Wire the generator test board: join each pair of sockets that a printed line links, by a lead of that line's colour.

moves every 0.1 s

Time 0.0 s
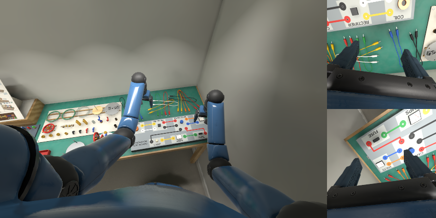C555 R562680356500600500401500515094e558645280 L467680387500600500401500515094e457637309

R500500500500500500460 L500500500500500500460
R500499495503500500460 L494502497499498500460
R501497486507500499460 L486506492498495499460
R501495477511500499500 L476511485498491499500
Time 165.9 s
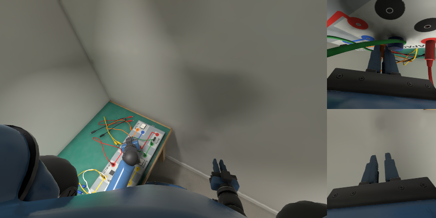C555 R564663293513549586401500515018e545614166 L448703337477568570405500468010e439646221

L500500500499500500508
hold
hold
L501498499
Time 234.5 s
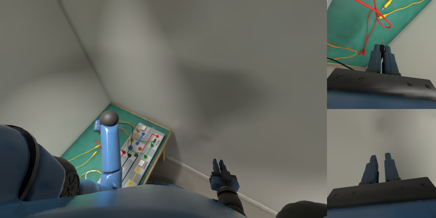C555 R564663293513549586401500515018e545614166 L413674334449585513415452480010e450654252

L512498481511486502500
L512500481511486502500
L512502481512486502500
L513502480512486501500
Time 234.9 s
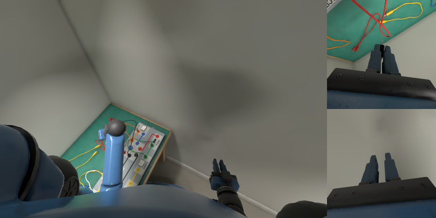C555 R564663293513549586401500515018e545614166 L418674326443580516423455454010e449653241

L513503480512486501500
L513505480512486501500
L514507480512486501500
L514509480512486501500
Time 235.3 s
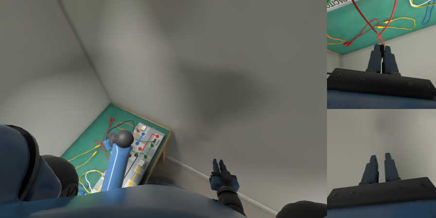C555 R564663293513549586401500515018e545614166 L424676317438576518436464432010e443650230

L514511480512486500500
L513514479512486500500
L513516479512486500500
L514520477512487500500
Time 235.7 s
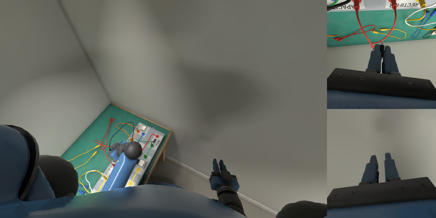C555 R564663293513549586401500515018e545614166 L430682308433572518453478415010e434647226

L514524477513487500500
L512528478513487499500
L510531479511489499500
L508530480509493499500
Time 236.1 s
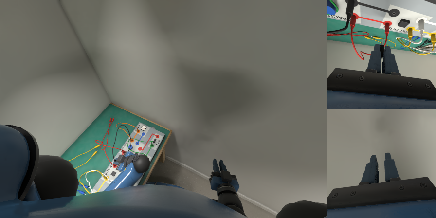C555 R564663293513549586401500515018e546614166 L436694298429568519469495405010e423645229

L506527482506498499500
L503523489
L501518496
L501510499
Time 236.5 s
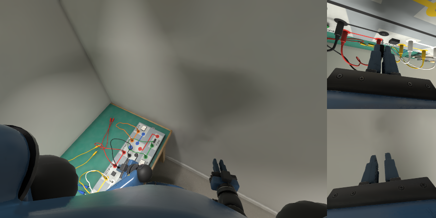C555 R564663293513549586401500515018e546614166 L438705293429567522471500404010e418645232

hold
hold
hold
hold
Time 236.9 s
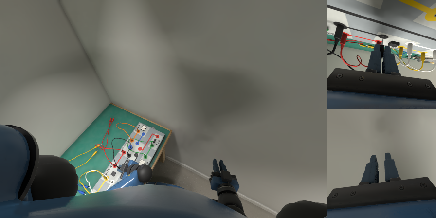C555 R564663293513549586401500515018e545614166 L438705293430568522471500404010e418645232

hold
hold
hold
hold
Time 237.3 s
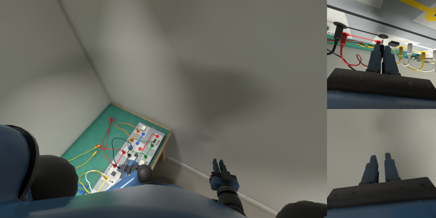C555 R564663293513549586401500515018e546614166 L438705293430568522471500404010e418645232

hold
hold
L499502500
L499504501
L499504501500499500500
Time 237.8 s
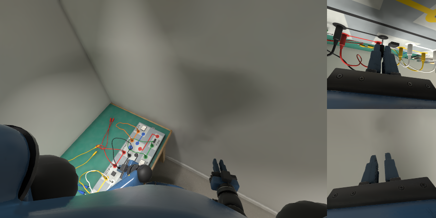C555 R564663293513549586401500515018e546614166 L437706293430568522471500404010e419645232

L500505500
L500505500
L500504500
hold
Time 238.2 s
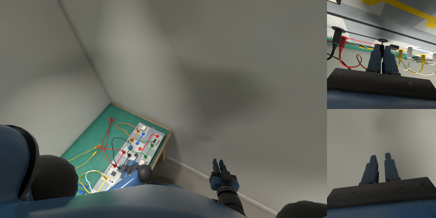C555 R564663293513549586401500515018e545614166 L437708293429567521472500404010e419645232

hold
hold
L500506500
L499511500500500499500
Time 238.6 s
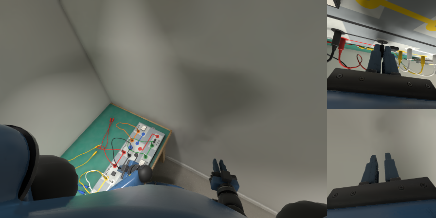C555 R564663293513549586401500515018e545614166 L437709293429567521472500404010e419646233

L499511501499500497500
L499511501499501496500
L499510501499501498500
L499507501500500500500
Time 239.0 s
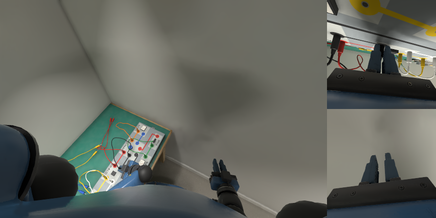C555 R564663294513549586401500515018e545614167 L437711293429567521472500404010e420646233

L499503501
L499500500
L499499500
hold
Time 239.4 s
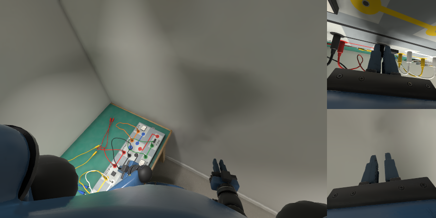C555 R564663293513549586401500515018e546614166 L437710293430568521472500404010e420646232

hold
L500499500500500501510
L500499500500500501508
hold
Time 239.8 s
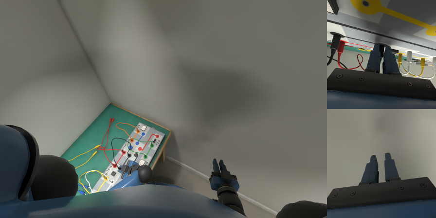C555 R564663293513549586401500515018e545614166 L437711293430568521472500404013e420646232

hold
L501499500
L504494499
L508489498
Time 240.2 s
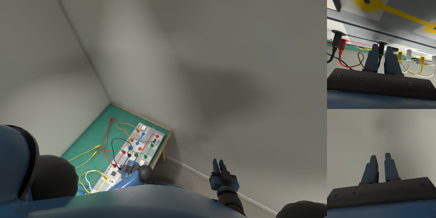C555 R564663293513549586401500515018e546614166 L438709293429568521472500404018e419646233

L508485498
L507484498
L504489499
hold
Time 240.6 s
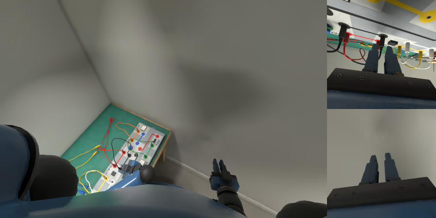C555 R564663293513549586401500515018e546614166 L441703292430568521472500404018e418646235

hold
hold
R500497500e496498501 L500498500
R500491500e496492501 L500491500e499491500
R500485500e499485500 L500484500e499484500
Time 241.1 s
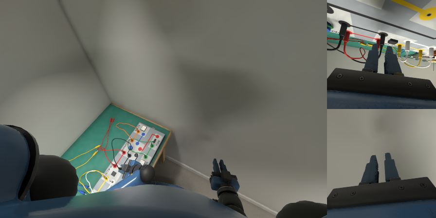C555 R564663293513549586401500515018e544614166 L441703292429568521472500404018e418646235

R500483500e500482500 L499483500e499481500
R500487500e500486500 L500487500e500485500
R500494500
L500499500
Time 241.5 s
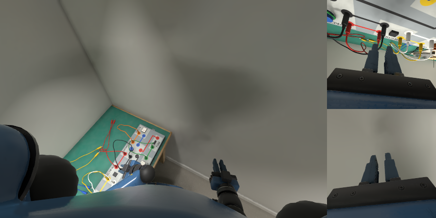C555 R564663293513549586401500515018e544614166 L441704292429568521472500404018e418646235

hold
hold
L499499500
L495494502498497499500
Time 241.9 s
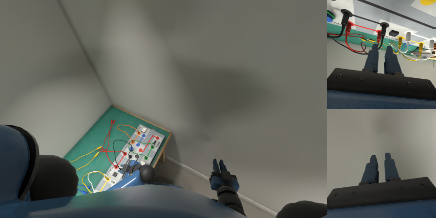C555 R564663293513549586401500515018e545614166 L440703292429568520472500404018e418646235

L490488504496493497500
L484483507494489496500
L477479509493487495500
L472479510492488495500
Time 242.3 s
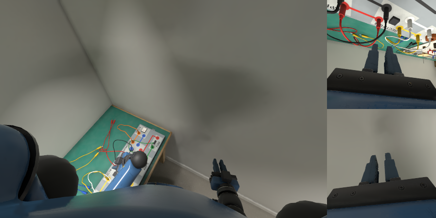C555 R564663293513549586401500515018e545614166 L432695295433574501489492401018e429646226

L470480509492489495500
L467481508492490494500
L463483507492492493500
L460484506493494492500
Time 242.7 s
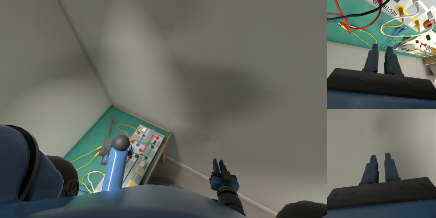C555 R564663293513549586401500515018e544614166 L416687298442580483501480402018e447649227

L456486504493495491500
L453488501493496490500
L452491498494498489500
L452494496496500488500
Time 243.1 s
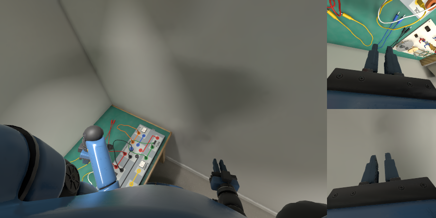C555 R564663293513549586401500515018e544614166 L396683298457586473502471404018e456653243

L452497493497502488500
L452500489498503487500
L454505486500504485500
L457510484500505484500
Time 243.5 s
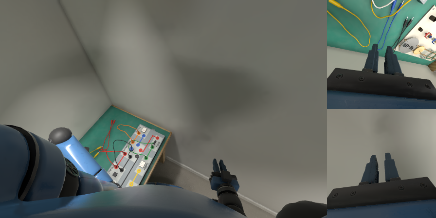C555 R564663293513549586401500515018e545614166 L375684292476593473491470405018e449654257

L463516482500505484500
L469522481501504483500
L478527481502504482500
L486529481502503483500
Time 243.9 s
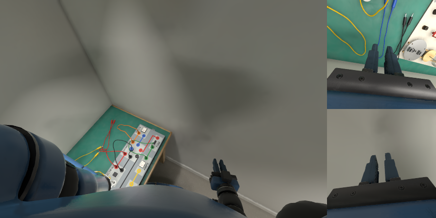C555 R564663293513549586401500515018e545614166 L363694283500597476478476405018e436653264

L494530481501503483500
L501530481501503483500
L508530481501502483500
L514530482502501482500
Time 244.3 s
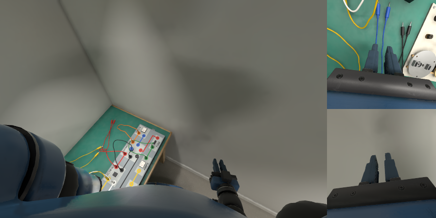C555 R564663293513549586401500515018e545614166 L365708275525594477469486406018e427651264

L518529484502501482500
L519526486502501484500
L519522488501500485500
L517517490501500487500
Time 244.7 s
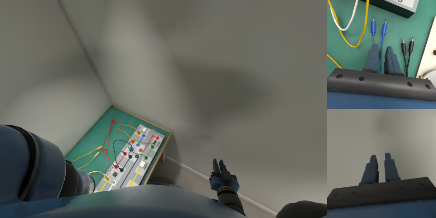C555 R564663293513549586401500515018e545614166 L373719269548585480466496406018e421649264

L514512492501500490500
L510508495501500493500
L505503498
hold
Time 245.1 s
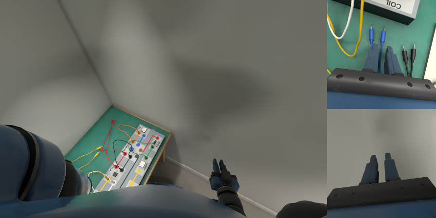C555 R564663293513549586401500515018e545614166 L377722267555581481466501406018e418648263

hold
L500500500
L504502498499499499500
L512507494498499496500
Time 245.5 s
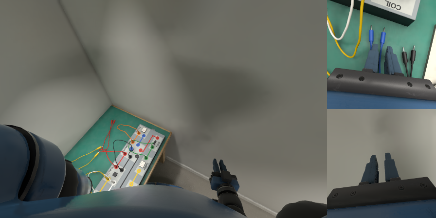C555 R564663293513549586401500515018e545614166 L378723266556580480467500406018e419649263

L518510492497499494500
L517511493498500496500
L514509495499500498500
L509506496
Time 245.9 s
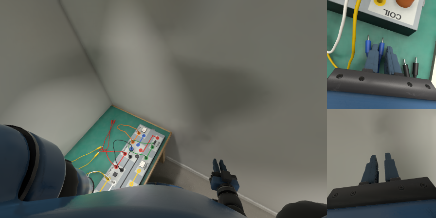C555 R564663293513549586401500515018e545614166 L384727264560577479467500406018e421649263

L505503498
L502501499
hold
L501501500500500500482
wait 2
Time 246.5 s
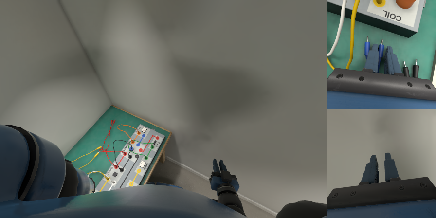C555 R564663293513549586401500515018e545614166 L385728263560577479467500406018e421650262

hold
hold
L500501499
hold
hold
